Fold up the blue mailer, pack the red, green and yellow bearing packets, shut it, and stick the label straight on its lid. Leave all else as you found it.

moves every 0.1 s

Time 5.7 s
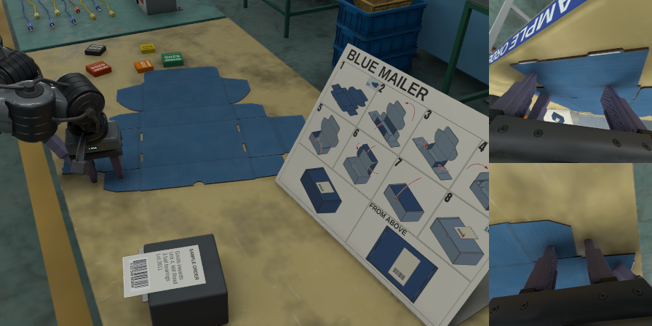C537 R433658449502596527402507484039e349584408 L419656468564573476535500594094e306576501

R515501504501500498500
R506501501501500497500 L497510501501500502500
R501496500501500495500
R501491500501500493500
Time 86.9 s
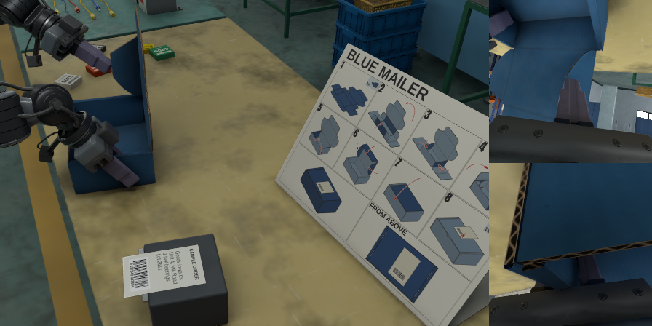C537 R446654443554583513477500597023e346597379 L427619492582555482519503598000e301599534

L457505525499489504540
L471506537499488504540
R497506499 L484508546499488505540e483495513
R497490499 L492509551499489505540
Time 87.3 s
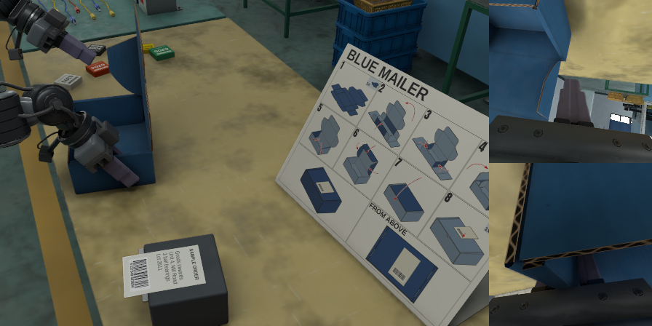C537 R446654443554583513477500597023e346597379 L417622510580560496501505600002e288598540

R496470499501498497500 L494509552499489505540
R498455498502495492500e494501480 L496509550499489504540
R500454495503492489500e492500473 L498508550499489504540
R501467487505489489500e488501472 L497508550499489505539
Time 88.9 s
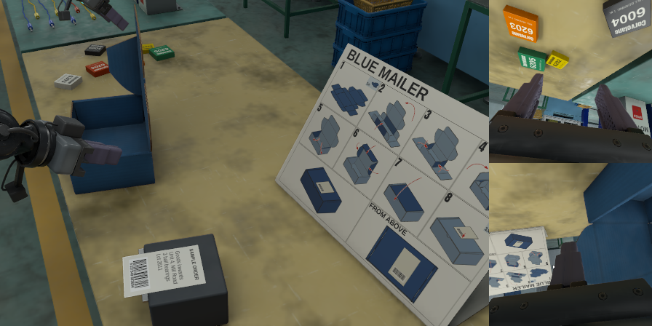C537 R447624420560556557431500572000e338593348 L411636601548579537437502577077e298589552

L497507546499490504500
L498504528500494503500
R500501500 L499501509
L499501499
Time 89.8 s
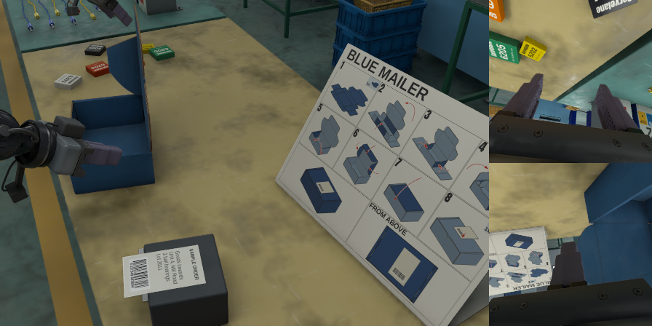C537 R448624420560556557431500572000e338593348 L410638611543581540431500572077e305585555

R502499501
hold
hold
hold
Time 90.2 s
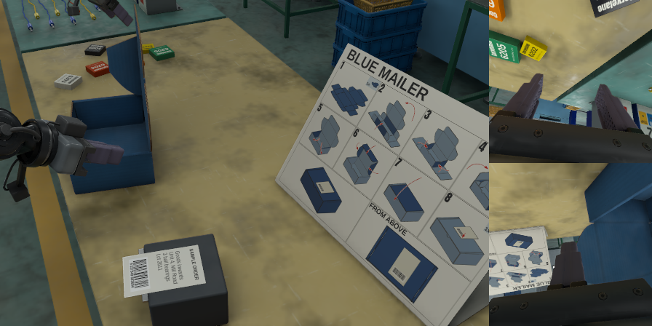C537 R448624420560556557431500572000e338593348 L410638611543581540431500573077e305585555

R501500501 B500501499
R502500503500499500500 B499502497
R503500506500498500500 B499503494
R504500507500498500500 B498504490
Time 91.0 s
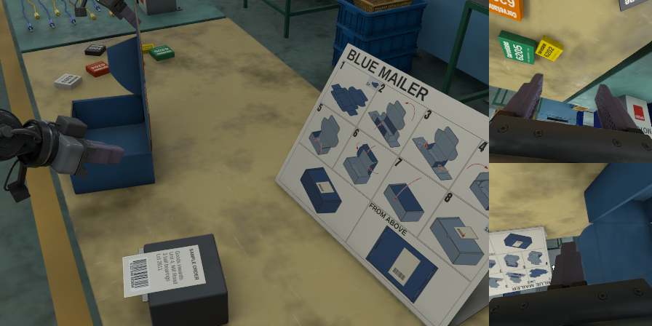C537 R448624420559556558430500572000e337592353 L418638607545581538436500577077e309585557

R509499514500496500500 B496510480
R509500514500496500500 B496511479
R508501515500496500500 B496511478
R509499516500496500500 B496511478
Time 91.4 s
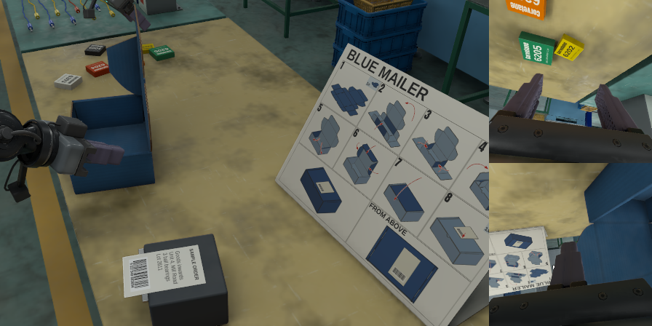C537 R448624421560556558431500572000e335590358 L427638602548581535441500581077e314585560

R509499515500495500500 B496511478
R509500514500495500500 B496511479
R508500514500496500500 B496510480
R507500513500497500500 B497509482
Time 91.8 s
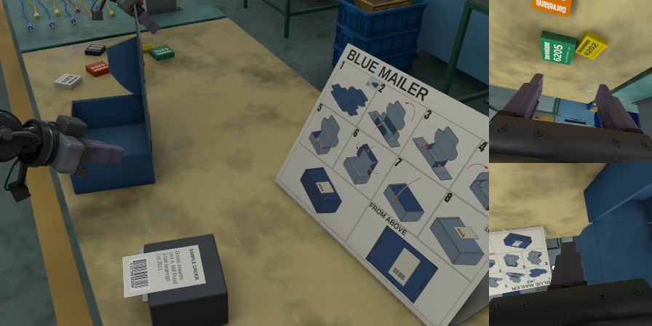C537 R448624421560556558430500572000e334588363 L434638597550581531446500584077e319585562

R507500510500497500500 B497509484
R506500509500497500500 B497508486
R504500509500498500500 B498506488
R503500506500498500500 B499504490
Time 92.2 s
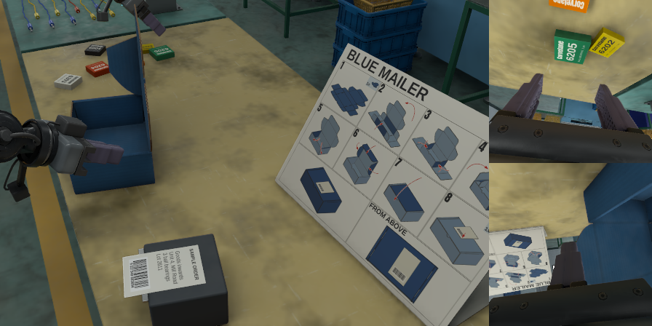C537 R448624421560556558431500572000e333586366 L439638594551581529450500587077e323585563

R504499503 B499503493
hold
hold
hold
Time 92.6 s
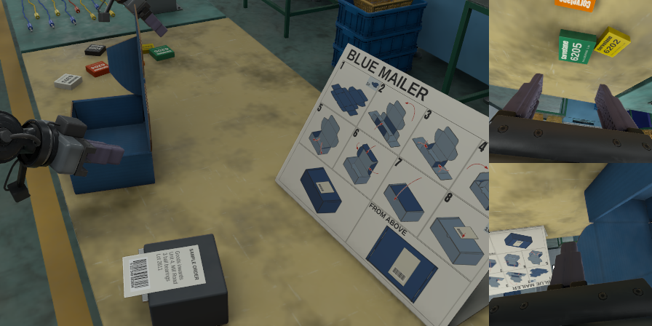C537 R448624420560556558431500572000e333585367 L440638593551581529451500587077e324585564

R500500500
hold
hold
R500500500 L504512503500499500500
L508525506500498501500
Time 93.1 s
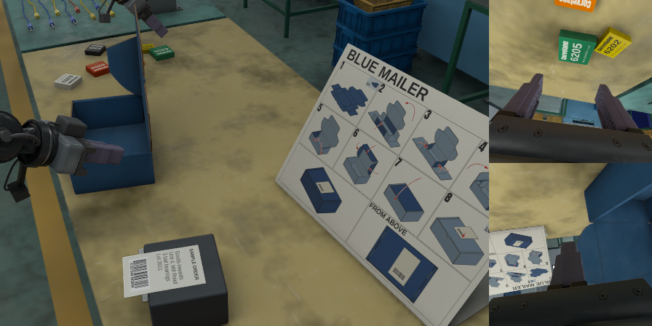C537 R448624420560556558431500572000e333585367 L441640593551581529450500587077e325585563

L509529506500497501500
L508527505500497500500
L506522504
L504515503
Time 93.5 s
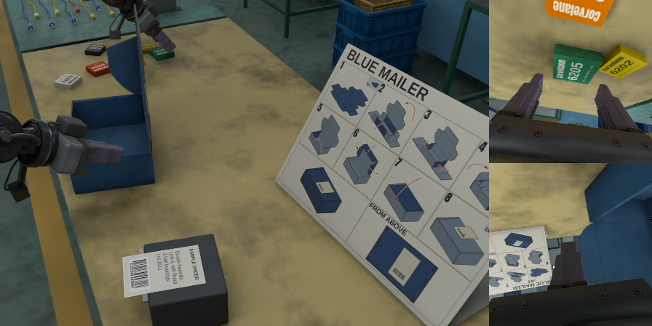C537 R448624420560556558431500572000e333585367 L444652596549581531447500585077e333582560

L503513502
L503512502
L502508501
hold
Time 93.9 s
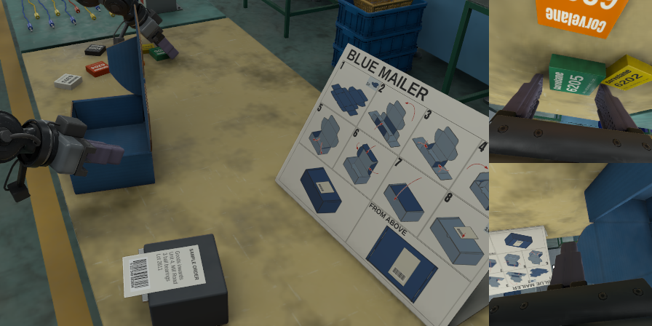C537 R448624420560556558431500572000e333585367 L446656597549581531447500585077e337581558

hold
L499500500500500500476
hold
hold
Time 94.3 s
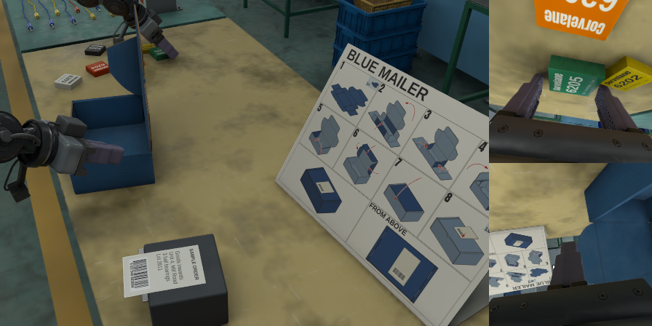C537 R448624420560556558431500572000e333585367 L445657597549581531447500585073e336581558

hold
hold
L500500500500500500493
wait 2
L500496500500500500504
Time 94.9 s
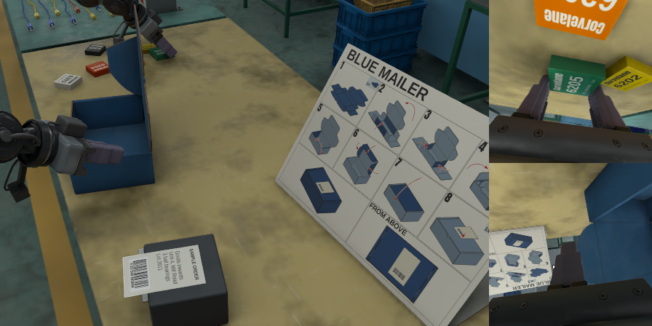C537 R448624420560556558431500572000e333585367 L445656596549581531447500585057e336581558

L500478500
L500462501
L501471501
L501489500
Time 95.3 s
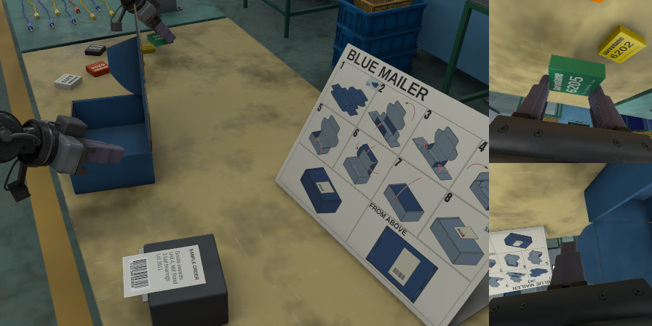C537 R448624420560556558431500572000e333585367 L445645597549581531447500585057e332582561

hold
L500500500
hold
hold
hold
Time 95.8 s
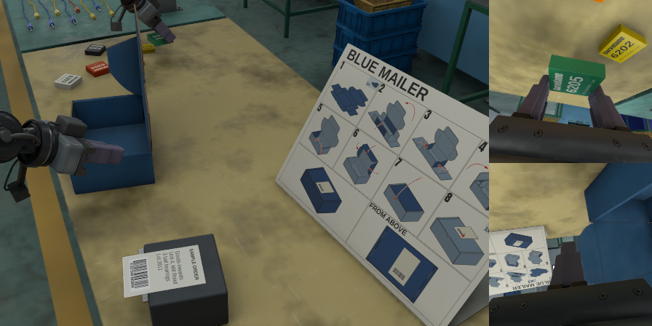C537 R448624420560556558431500572000e333585367 L445645597550581531447500585057e332582561

L496483486500502500500
L491467471500503500500
L486470463500503501500
L485479457500504500500
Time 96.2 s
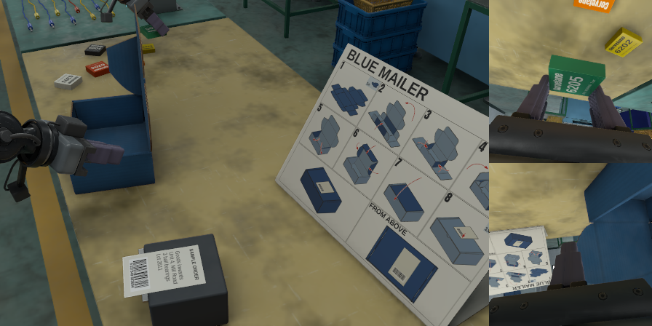C537 R448624420560556558431500572000e333585367 L442635586550581529450500587057e325586561

L484488453500504500500e481514493
L483495451500503500500
L483498451500503500500
L483499450499504500500
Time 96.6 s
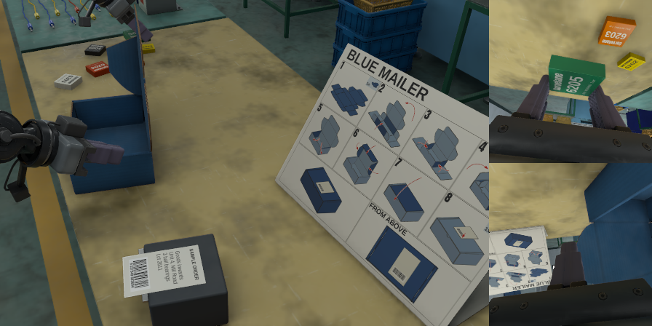C537 R448624420560556558431500572000e333585367 L434631565552581527455500589057e317592557

L484498450499504500500
L484498451500503500500
L483498452500503500500
L483498452500504501500
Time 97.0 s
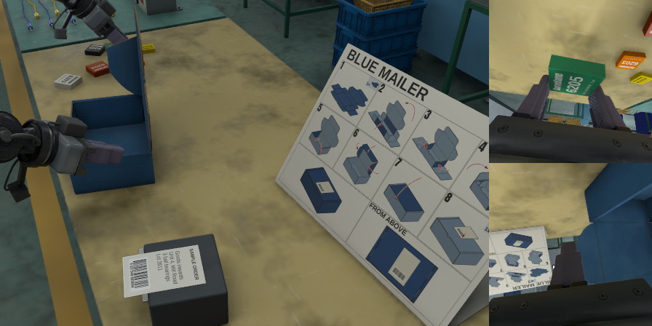C537 R448624420560556558431500572000e333585367 L427631543554581523460500592057e311596554

L484498452500504501500
L484498451500504500500
L484498452500504500500
L485497452500503500500
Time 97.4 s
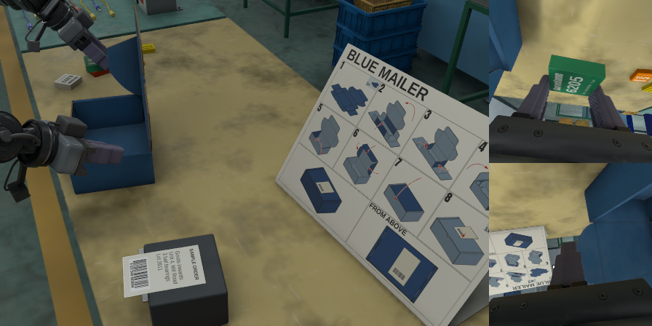C537 R448624420560556558431500572000e333585367 L419630521554581520465500594057e311596554

L489497450500503500500
L496498450499504500500
L506499450499504500500
L515500451500504500500
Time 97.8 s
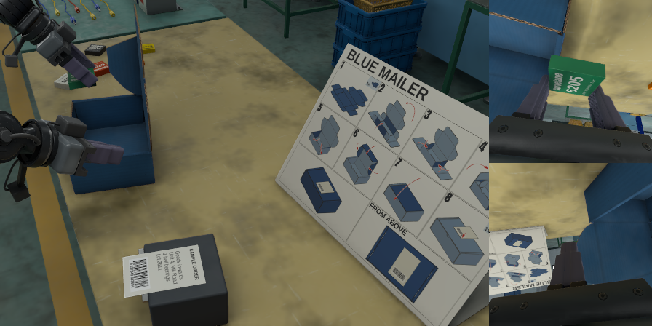C537 R448624420560556558431500572000e333585367 L417629499556581517470500596057e320594550

L520499453500504500500
L522499453500504500500
L522500453500503500500
L522500453499503500500
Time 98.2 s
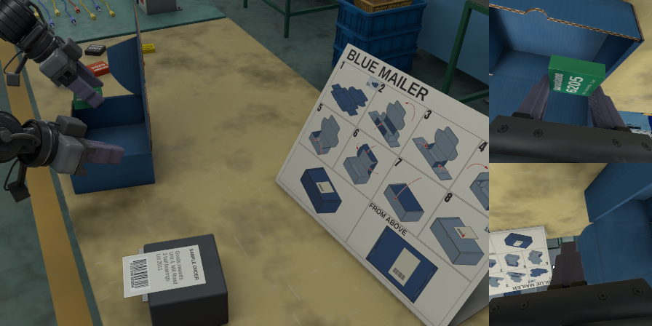C537 R448624420560556558431500572000e333585367 L426629478556581515475499597057e335591536

L521500454
L520505456500501500500e526485463
L517519465e521486469
L513534477
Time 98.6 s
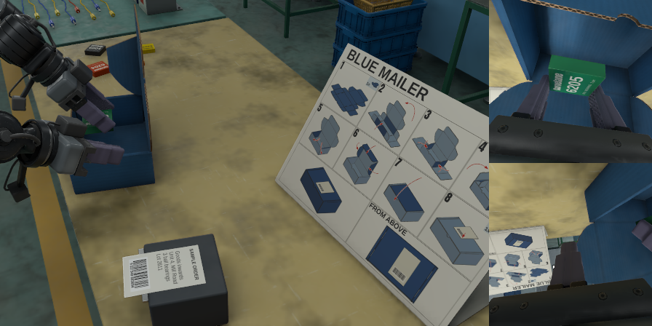C537 R448624420560556558431500572000e333585367 L435633459557581514477499597057e346586520

L507546489
L503548498
L501540502
L500528502499500500515
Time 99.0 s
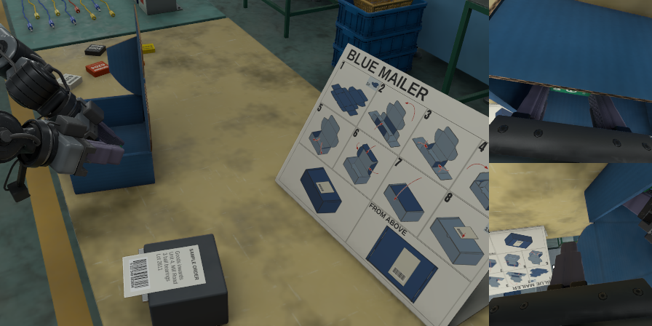C537 R448624420560556558431500572000e333585367 L438652456557581514477500597057e347585512

L499514501
L499504500
hold
hold
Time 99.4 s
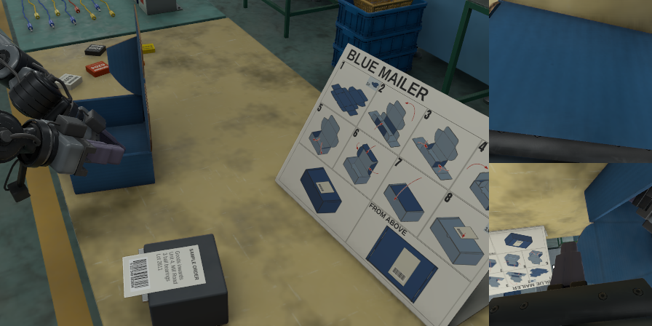C537 R448624420560556558431500572000e333585367 L438656456557581513477500597072e346585511

hold
L495479499
L491457498
L492450501
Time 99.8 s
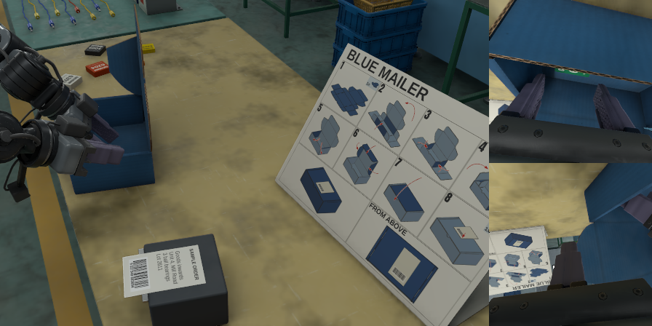C537 R448624420560556558431500572000e333585367 L435644456557581513477501597072e345586515

L492452506
L488465521501499500500
L483479537501499499500
L480491547501499499500
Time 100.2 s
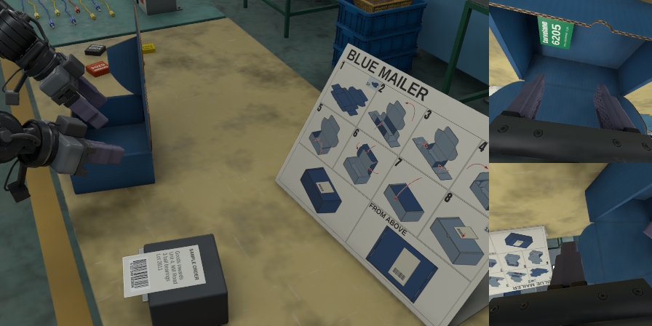C537 R448624420560556558431500572000e333585367 L429630467558581514477500597072e341589527

L479497549
L480499548500499499500
L481499548500499499496
L481500549
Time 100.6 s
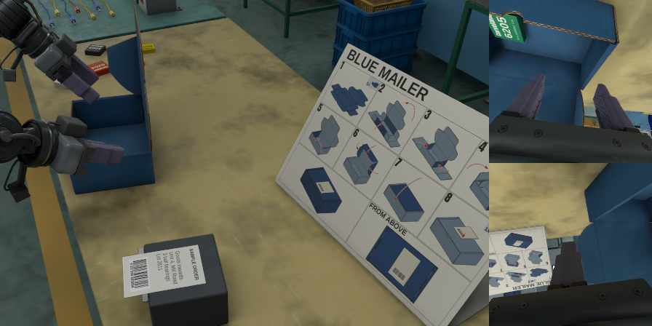C537 R448624420560556558431500572000e333585367 L420629489558580514475501597072e329592545

L481500549501499500500
L485501549e469499530
L491502550501499499500e470498525
L498503551e471500518
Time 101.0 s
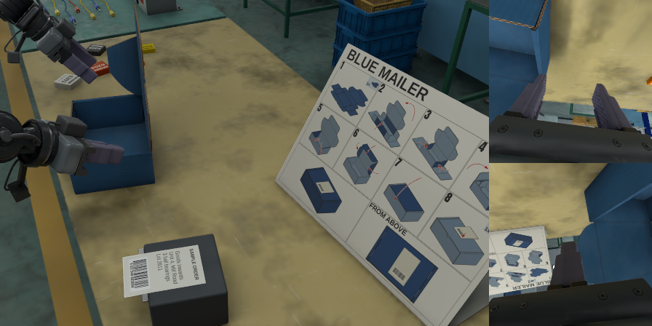C537 R448624420560556558431500572000e333585367 L415630511559579516474500597068e314593558

L502506550500499499500e475501512
L505506551e480499510
L506506551500499499500
L507506552
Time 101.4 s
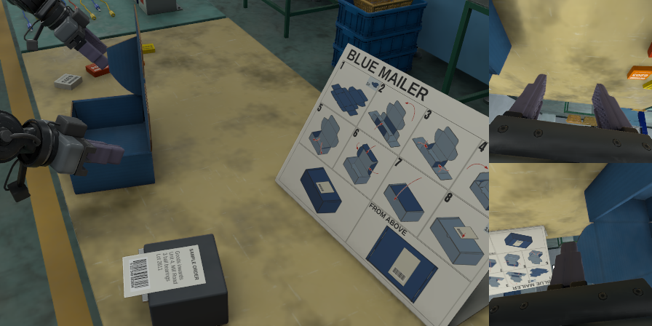C537 R448624420560556558431500572000e333585367 L417633534560579516473500596068e304593562

L506507552501499500500
L506507551501499499500
L506506551500499499500
L506506551e499491513
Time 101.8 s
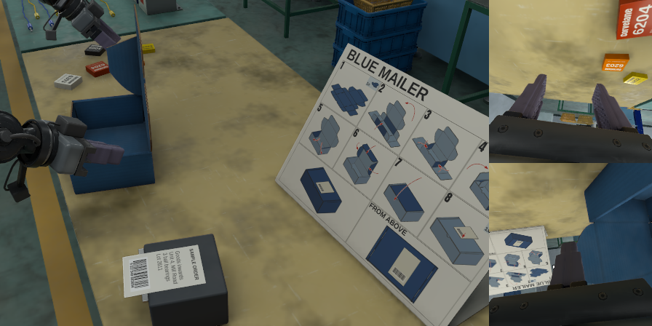C537 R448624420560556558431500572000e333585367 L420636557560578517472500596068e301591566

L507506550500499499500
L507506551
L506506551501499500500
L506506551501499499500
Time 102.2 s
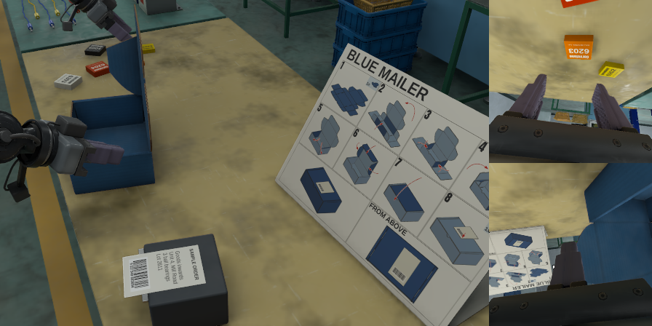C537 R448624420560556558431500572000e333585367 L423638580561577518471500596068e302586572

L506505551
L505506551500499500500
L506505547500499499500
L504504528
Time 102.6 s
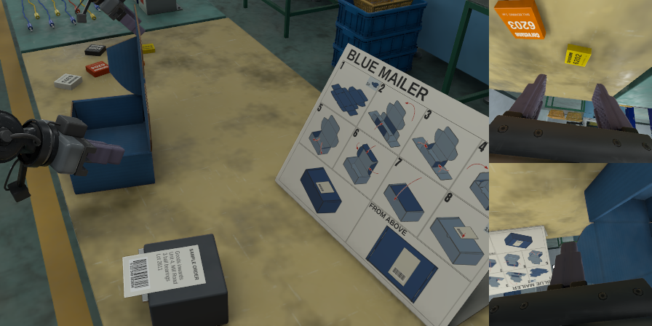C537 R448624420560556558431500572000e333585367 L426641601562576519470500595068e306582576

hold
L499501499
hold
hold
hold
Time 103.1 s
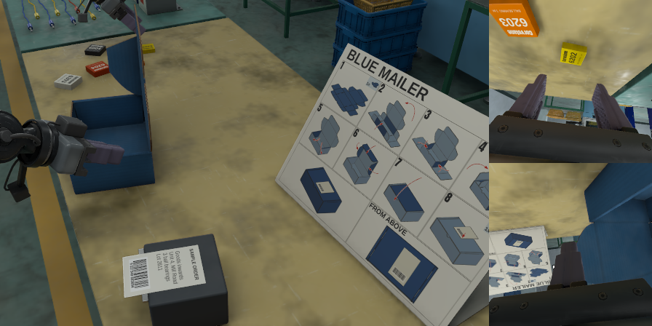C537 R448624420560556558431500572000e333585367 L426641602562576519470500595068e307582576

L504518500500501500500
L508533501
L508528501500501500500
L506517501
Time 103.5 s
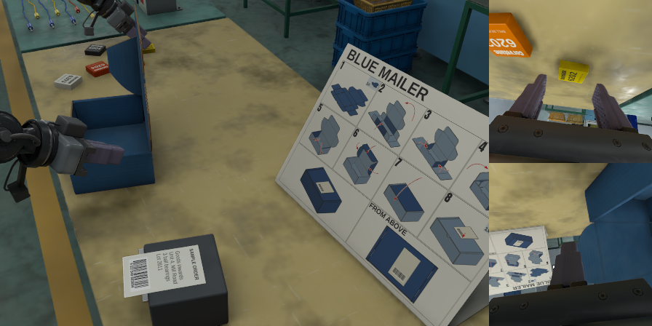C537 R448624420560556558431500572000e333585367 L429652602562577518471500596068e312583573

L504513502
L503513501
L502508500
hold
